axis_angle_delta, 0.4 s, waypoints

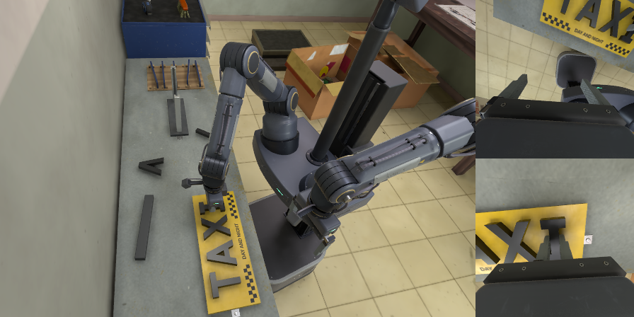R 429 5 28, 0 0 -100, -25 -97 0, 17. L 295 288 240, 0 0 -100, 0 -100 0, 110. Base. Camera 680 485 919, -37 -54 -75, -88 46 11

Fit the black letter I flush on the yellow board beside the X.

right position: 0.0 0.0 -0.2; rotation: -0.46 0.89 0.01 0.1; gripper: 3.3
left position: 0.1 0.0 0.0
base: 0.0 0.0 0.0
